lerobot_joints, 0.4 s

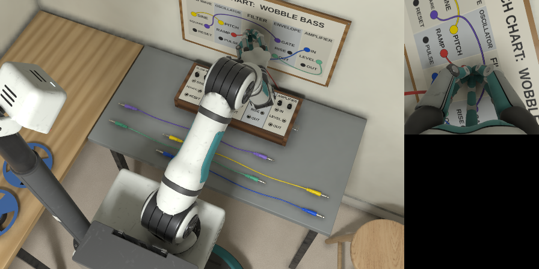R joints 8 47 106 -41 -68 88, 780 57 1098, 87 50 -2, 47 -82 32, 9, tips 0 -12 147, 12 -4 147, 8 10 147, -7 10 147, -12 -4 147. Torso joints 767. Base. Camera -238 -257 2347, 43 22 -88, 41 -91 -3
{"j1.pos": 7.7, "j2.pos": 46.7, "j3.pos": 106.2, "j4.pos": -41.0, "j5.pos": -67.8, "j6.pos": 88.4, "grip.pos": 6, "thumb_x.pos": 0.0, "thumb_y.pos": -12.1, "thumb_z.pos": 146.6, "index_x.pos": 12.1, "index_y.pos": -3.7, "index_z.pos": 146.6, "middle_x.pos": 7.7, "middle_y.pos": 10.1, "middle_z.pos": 146.7, "ring_x.pos": -7.4, "ring_y.pos": 10.4, "ring_z.pos": 147.0, "little_x.pos": -12.3, "little_y.pos": -3.6, "little_z.pos": 147.1, "t1.pos": 766.8, "forward.pos": 0.0, "left.pos": 0.0, "turn_left.pos": 0.0}

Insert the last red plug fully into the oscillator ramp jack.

{"j1.pos": 6.8, "j2.pos": 45.9, "j3.pos": 106.3, "j4.pos": -41.9, "j5.pos": -66.8, "j6.pos": 89.2, "grip.pos": 5, "thumb_x.pos": 0.0, "thumb_y.pos": -12.4, "thumb_z.pos": 146.3, "index_x.pos": 11.6, "index_y.pos": -3.4, "index_z.pos": 146.3, "middle_x.pos": 7.4, "middle_y.pos": 9.2, "middle_z.pos": 146.4, "ring_x.pos": -7.0, "ring_y.pos": 9.9, "ring_z.pos": 146.4, "little_x.pos": 2.7, "little_y.pos": -3.6, "little_z.pos": 140.1, "t1.pos": 767.3, "forward.pos": -0.1, "left.pos": 0.1, "turn_left.pos": 0.0}
